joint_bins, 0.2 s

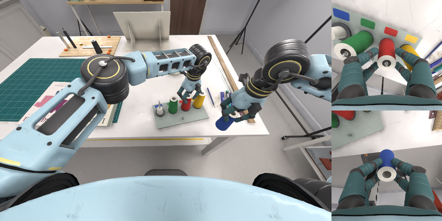R joints 105 77 -93 137 -79 96 -25, 334 -249 195, 0 0 -100, -9 -100 0, 16, tips 19 -16 131, 19 17 131, -19 18 130, -19 -18 130. L joints 93 -15 -103 50 -78 81 3, 493 -117 107, 0 0 -100, 51 -86 0, 33, tips 18 25 131, 19 -25 131, -19 -25 131, -19 25 131. Torso joints 721. Base. Head 0 57. Camera 123 -2 557, 54 0 -84, 0 -100 0

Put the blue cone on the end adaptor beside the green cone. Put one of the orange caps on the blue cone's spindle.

128 128 128 128 128 128 128 4 128 128 128 128 128 127 128 128 128 128 128 128 140 133 135 135 133 138 130 76 128 128 128 128 128 128 128 128 128 128 128 128 128 128 128 128 128 128
